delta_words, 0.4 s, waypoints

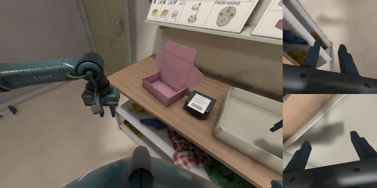R 461 321 135, 19 98 7, -38 1 92, 79. L -136 347 256, -2 100 0, -100 -2 0, 35. Base. Head 0 43. Camera 468, 0 68 73, 100 0 0

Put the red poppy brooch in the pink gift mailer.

R right 0 L right 0 open 1 B490474522
